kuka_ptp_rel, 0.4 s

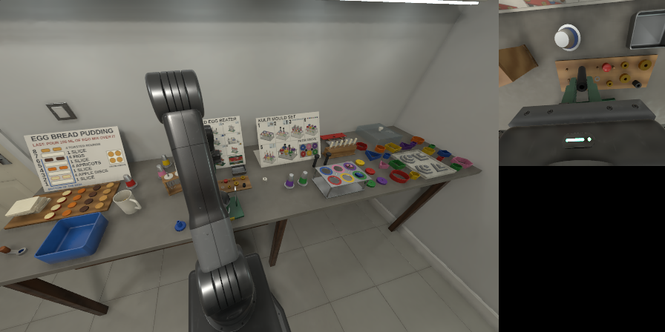R joints -7 42 82 0 55 6, 586 -5 98, 0 0 -100, 0 -100 0, 19. Torso joints 474. Base. Camera -86 -22 685, 74 -20 -65, -27 -96 0

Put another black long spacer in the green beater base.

PTP_REL {A1 0.43, A2 -6.49, A3 -2.02, A4 -0.01, A5 8.51, A6 -0.40}
GRIP(0.0)
